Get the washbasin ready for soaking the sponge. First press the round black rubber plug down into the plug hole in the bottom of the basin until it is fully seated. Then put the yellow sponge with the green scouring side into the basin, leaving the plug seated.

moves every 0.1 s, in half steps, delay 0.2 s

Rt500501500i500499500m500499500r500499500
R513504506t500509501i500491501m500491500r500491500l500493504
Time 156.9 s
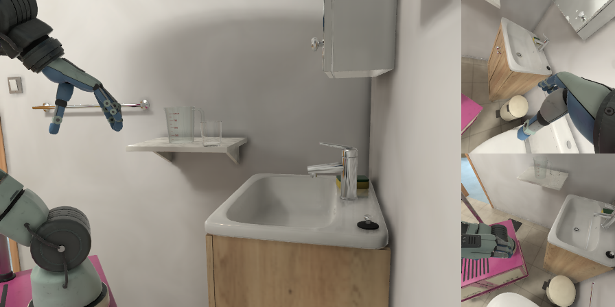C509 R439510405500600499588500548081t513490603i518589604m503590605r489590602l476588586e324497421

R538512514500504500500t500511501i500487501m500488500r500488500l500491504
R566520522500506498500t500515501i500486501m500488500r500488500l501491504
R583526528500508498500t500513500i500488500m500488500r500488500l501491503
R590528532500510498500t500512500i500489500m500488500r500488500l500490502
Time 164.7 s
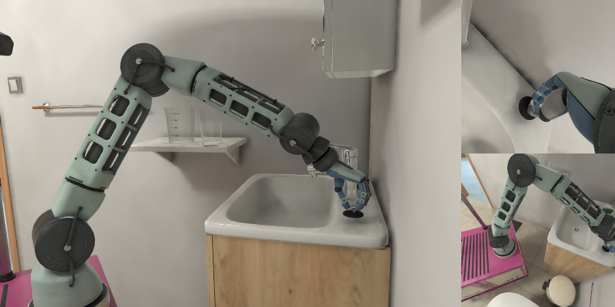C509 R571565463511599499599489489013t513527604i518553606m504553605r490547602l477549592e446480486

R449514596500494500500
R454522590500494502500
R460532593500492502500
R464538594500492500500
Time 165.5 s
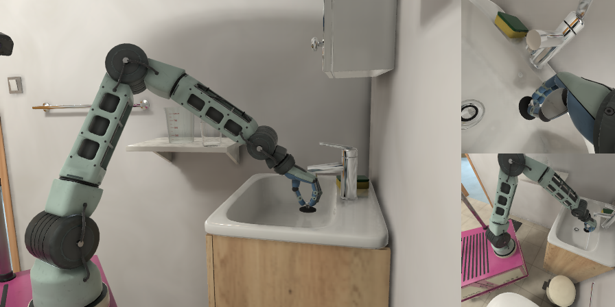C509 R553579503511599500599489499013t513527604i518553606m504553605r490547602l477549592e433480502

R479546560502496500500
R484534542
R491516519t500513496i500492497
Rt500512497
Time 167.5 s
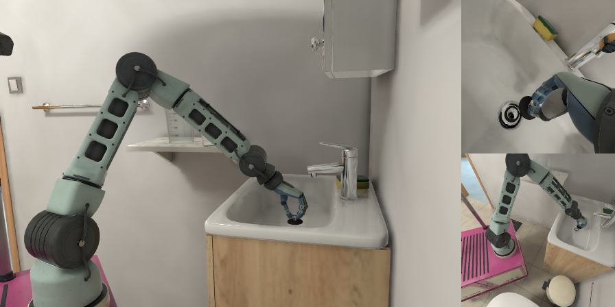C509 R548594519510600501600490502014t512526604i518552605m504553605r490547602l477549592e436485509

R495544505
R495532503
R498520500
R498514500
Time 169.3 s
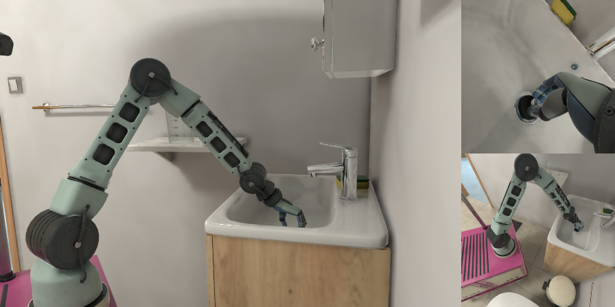C509 R548607520508600500600492502042t512516607i518574606m503567606r489558604l476554593e444488509

Ri499512492r501522489l502529480
Rm501508495l502511490
Rt500497497r500506496l501504495
R501484504t500504504i500495504m500496504r500495504l502496504
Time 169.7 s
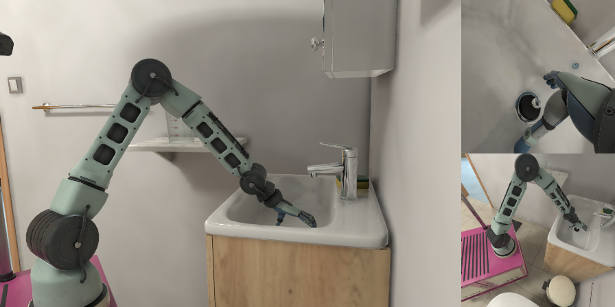C509 R548607520508600500600492502081t513471591i518609590m503607593r489607591l473603573e444488509

R506462513m500495504r500495504l502496504
R518444529500502500500i500495504m500495504r500494504l502497503
R529436553502504500500t500503502i500495504m500495504r500496503l501497503
R531428565504504501500i500496503e458536581
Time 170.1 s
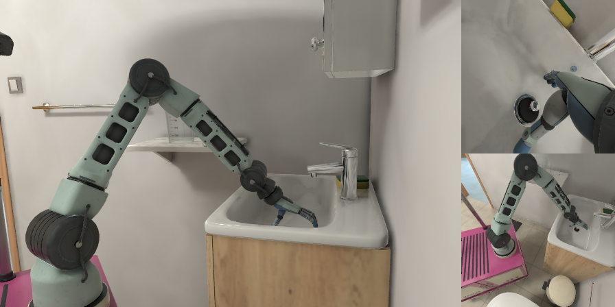C509 R549602522508600500600492502081t513473593i518606593m504605595r489604593l475600575e439489514

R530418559504504501500t500502501i500496503
R533410547504506501500t500503502
R538408532506508501500t500501500m500499500
R547410521506508501500t500505503i500496502m500497501
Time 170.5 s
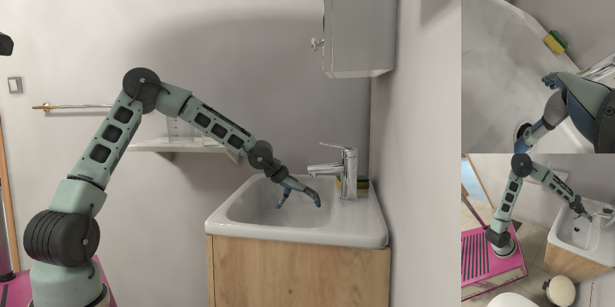C509 R556586535507600503600493498081t513476595i518601597m504601599r489601596l476598578e432496529

R561414511506508501500t500501501i500499501m500499500
R572426505504506503500t500506503i500496502m500498500
R583434498504506503500t500499500i500502499m500502499
R589446497504506501500
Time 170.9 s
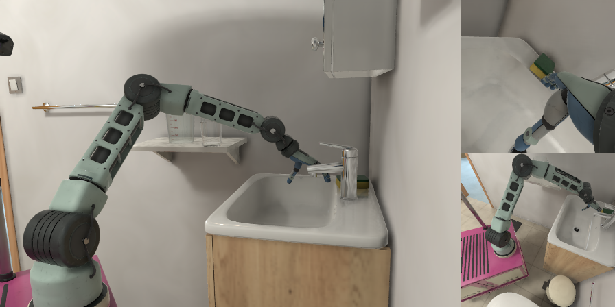C509 R568567539506600506600495492081t513479597i518599598m504599599r489601596l476598578e438500531

R591456497506506501500m500502500e586548491
R581468498
R563478499502502498500
R538486500502502498500
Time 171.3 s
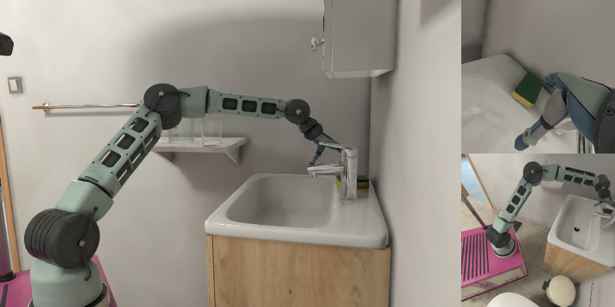C509 R587557539504600509599497488081t513479597i518600598m504601599r489601596l476598578e456510528

R514494500
hold
hold
hold
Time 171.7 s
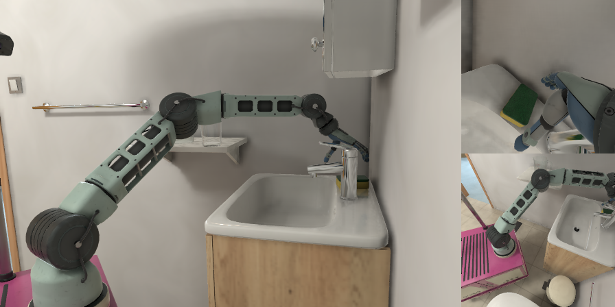C509 R594555539505599510599497487081t513478597i518600598m504601599r489601596l476598578e461513527

R498498500
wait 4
R498496500
hold
R498496500
hold
R498496500
hold
R506508503501498496500
R519530507499496492500
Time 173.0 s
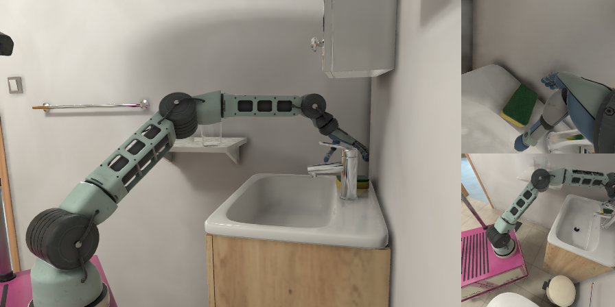C509 R594555539505599510599497487081t513478597i518600598m504601599r489601596l476598578e461513527

R523544509498496490500
R517548509499496492500
R510544503501498494500
R504540501
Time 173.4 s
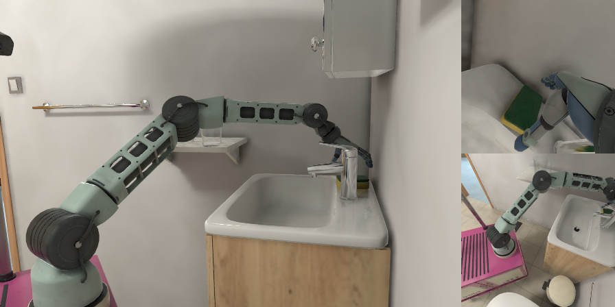C509 R599564541510599509599491490081t513478597i518600598m504601599r489601596l476598578e463516528

R500534502
R498532500
R498524500
R498510500
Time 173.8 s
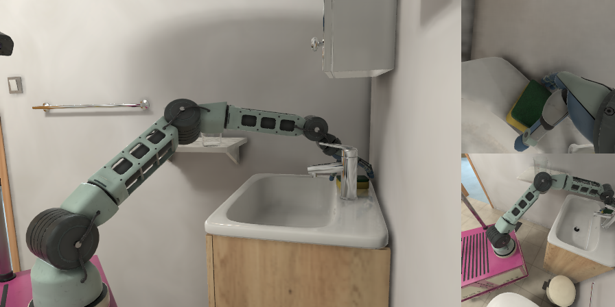C509 R599572541511599509599490490081t513478597i518600598m504601599r489601596l476598578e464518529

R498500498
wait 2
Rt500507504i500491505m500491505r500491505l500493506
Rt500512506i500488507m500487506r500487506l500490508
Ri500488507m500487506r500487505l500490508
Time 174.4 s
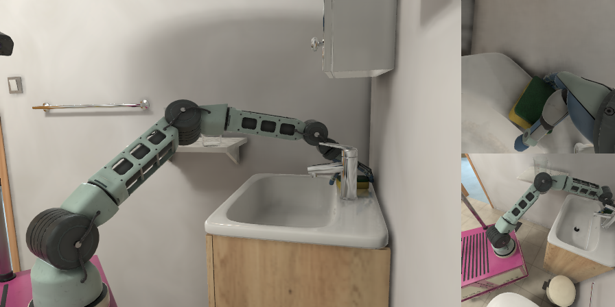C509 R600574541512599510599489490081t513478597i518600597m504601599r489601596l476598578e464518529

Ri500489504m500490502r500490503
Rt500506502i500494502m500496501r500497501l501496503
Ri500495501m500495500r500496501l500497501
Rt500501500i500500501m500499500r500495500l500496502
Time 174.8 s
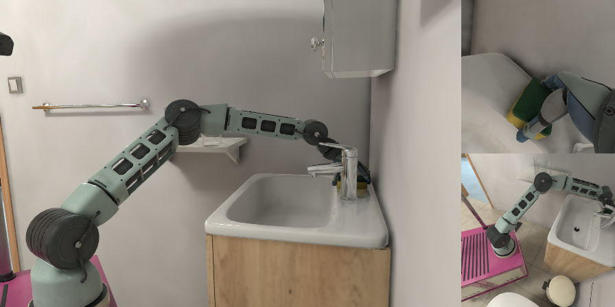C509 R600574541512599510599489490081t513487602i518588605m504588605r490588602l476586587e464518529

Rt500505502i500498501m500497501r500494500
Rt500510503i500495502m500497501
Rt500514504i500493502m500495501r500496501
hold
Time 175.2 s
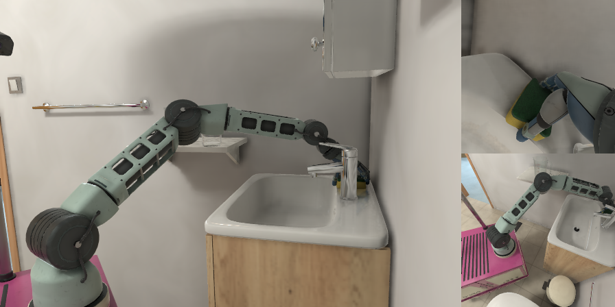C509 R600574541512599510599489490081t513488603i518587605m504586605r489584602l476582589e464518529

Rt499513503i500493501m500494500r500495501l500498501
Ri500493501r500495500l500497501
Rr500495500
Rt500510502
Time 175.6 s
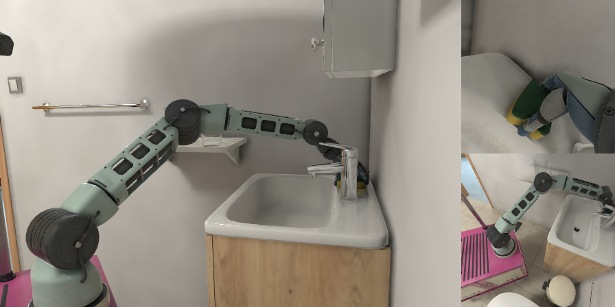C509 R600574541512599510599489490075t513495605i517582606m504583606r489583602l476581589e464518529

Ri500496500m500497500r500496500
Ri500497500
Ri500497500
R486492500i500497500e488498510
R464478501500502500500i500497500e465482515
R435472502500506500500i500497500
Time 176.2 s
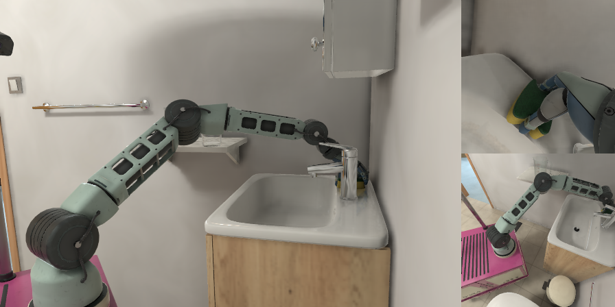C509 R599573541512599510599489490070t513497605i517579607m504580606r490580602l476579590e463518530

R407476500500508500500i500498499
R393494498498510500500t500507501i501499499
R391514496498512502500i501500499
R400538493500512502500i501500499
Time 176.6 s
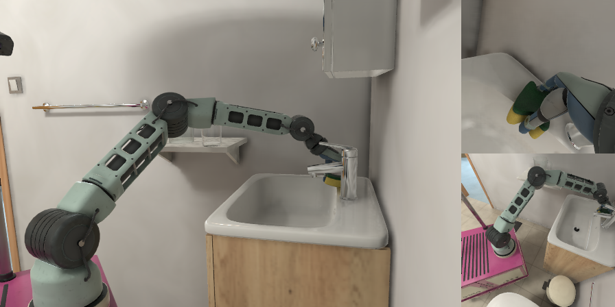C509 R584569542512599509598489486068t513497606i517577607m504580606r489579602l476579590e445508535

R417562488500512500500i500500499l500499501
R429580485500512500500t499505501i500501499m500499500e453512533
R442588483500512502500t499504501i500502499
R456580485498508502500t499503501i500502499
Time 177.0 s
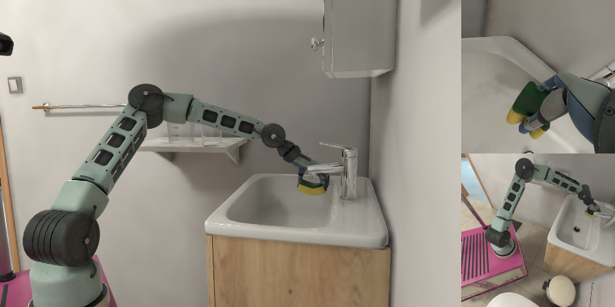C509 R564580540513599508597489477069t513497605i517577607m504580606r489579602l476579590e430506541

R469564489498504500500i500502499
R481540493500502500500t500508502i500500499
R492514497t500510502i500499499m500498500
Rt500511502i500498499
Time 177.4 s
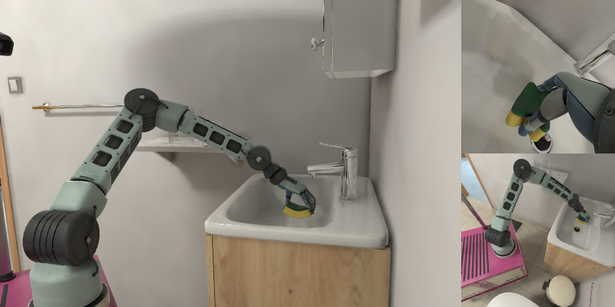C509 R555596537513599507595489472072t513494605i517578607m504580606r489579602l476578591e428508544

Rt500509502i500499499
Ri500500499
Ri501500499
Rt500506501i501500499m500499500
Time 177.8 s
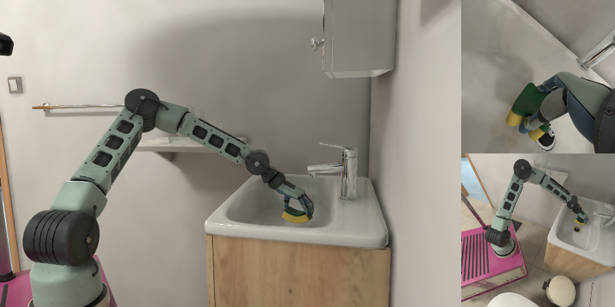C509 R555597537513599507595490472068t513497605i517576608m504580606r489579602l476578591e428509544

R500498498i500500499
Ri500501499
Ri500501499
R498498498t500506501i500501499
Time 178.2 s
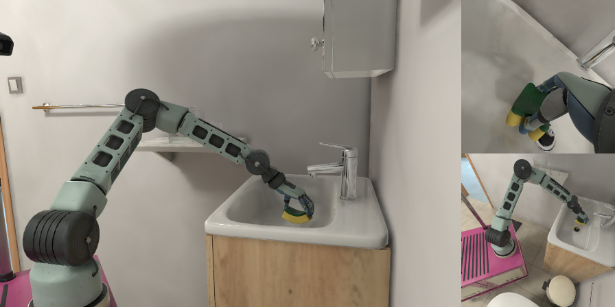C509 R555597537513599507595490472069t513496605i517577608m504580606r489579602l476578591e429509544

Rt500505501i500501499
R498500498t500504501i500502499
R499514496t500504501i501502499
R497530491t500504501i501502499m500500499
R497536491t500508502i500500499m500499500
R497534495i500500499
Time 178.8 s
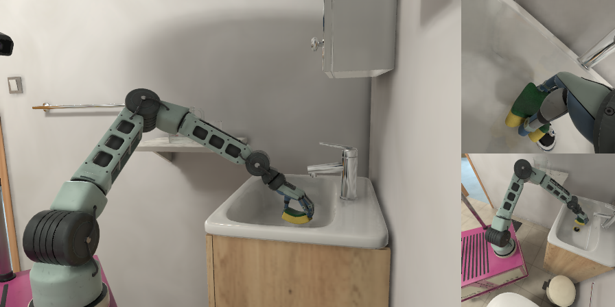C509 R555600536513599507595490472072t513494605i517577607m504580606r489579602l476578591e430509543

R496526497t500509502i500500499
R498518498500502498500i500500499
R498510500t499509502i500499499
Ri500499499
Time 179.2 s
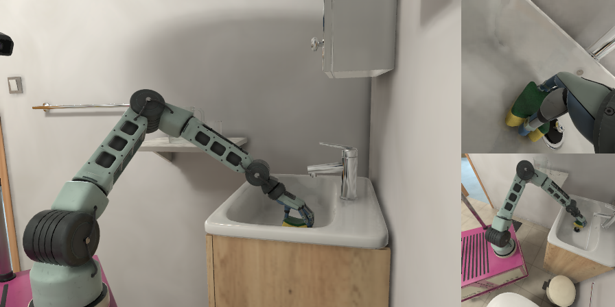C509 R555606535513599507595489471072t513495605i517578607m504580605r489579602l476578591e433510543

Ri501498499
Ri501498499
Ri501501499
Rt500502500i500506498m500504499r500503500l500505498
Rt500491497i500516494m500513497r500513497l500513493
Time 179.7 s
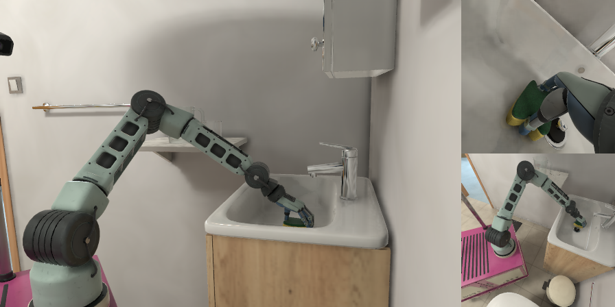C509 R555607535514599507595489471071t513496605i517578607m504580605r489579602l476578591e433510543

Rt497485494i500519492m500518495r500517496l501515491
Rt499486493i501516492m500516494r500517494l500514490
Rt500490493i501513491m500509496
Rt501495496m500503498r500504498
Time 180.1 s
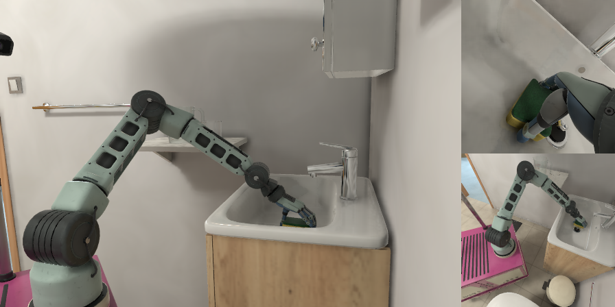C509 R555608535514599507595489471081t511482600i517594602m504597601r489596598l477591583e433510543

Rt501500499i500502497
Rt501501501i500499500
Ri500497502l499503497
hold
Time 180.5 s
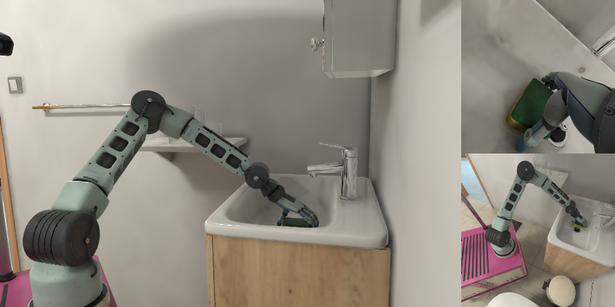C509 R555608535513599507595489471081t513479597i518601597m504600599r489600596l477594581e433510543

Ri500499501
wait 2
R498494500
R498474500
R496448501
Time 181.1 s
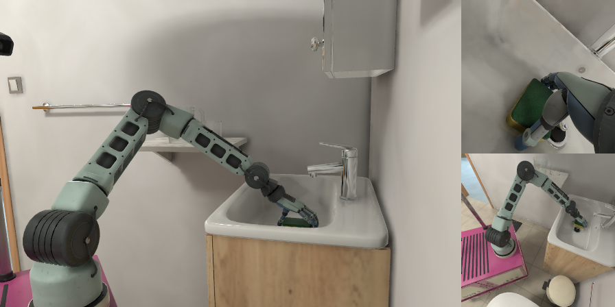C509 R555607535513599507595489471081t513479597i518599598m504600599r489600596l477595581e433510543

R489424508502496500500
R482410515502492500500
R477404517500488500500
R475404521500484500500e456456471
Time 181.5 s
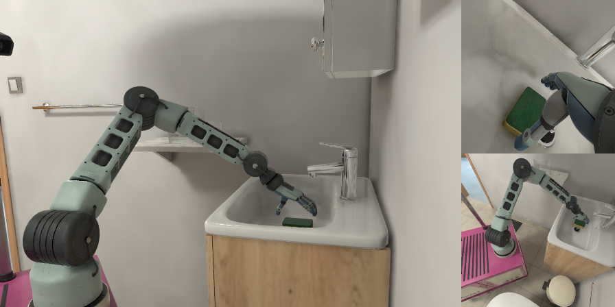C509 R552593537513599508596489473081t513479597i518599598m504600599r489600596l477595581e426504541

R475406519500484500500
R477414517500486500500
R482430513500488500500
R486452510
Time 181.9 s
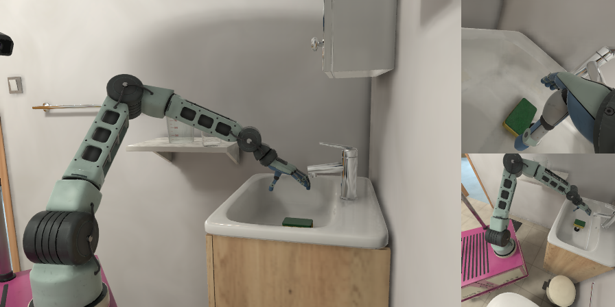C509 R547573542512599509598489485081t513479597i518599598m504600599r489600596l477595581e416495535

R493474505500498500500
R496490501
hold
hold
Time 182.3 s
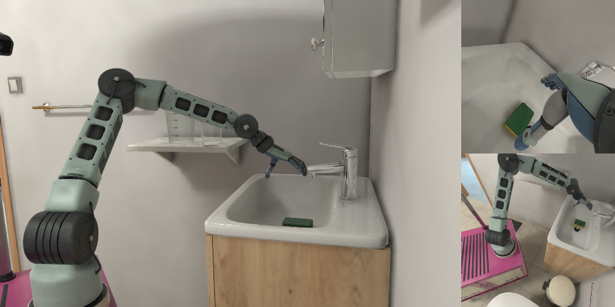C509 R546567543512599509599489488081t513479597i518599598m504600599r489600596l477595581e414493533

hold
hold
hold
R498498500
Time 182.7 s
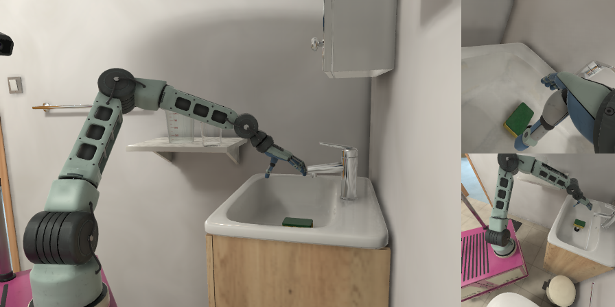C509 R546567543512599509599489488081t513479597i518599598m504600599r489600596l477595581e414493533

hold
hold
hold
hold
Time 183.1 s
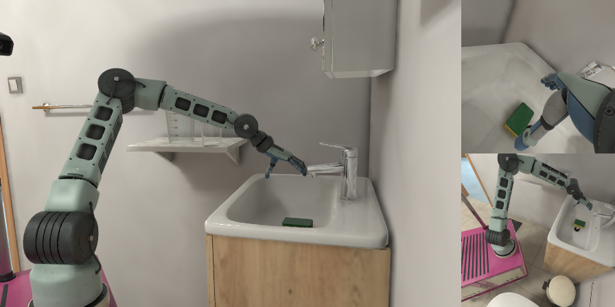C509 R546567543512599509599489488081t513479597i518599598m504600599r489600596l477595581e414493533

done
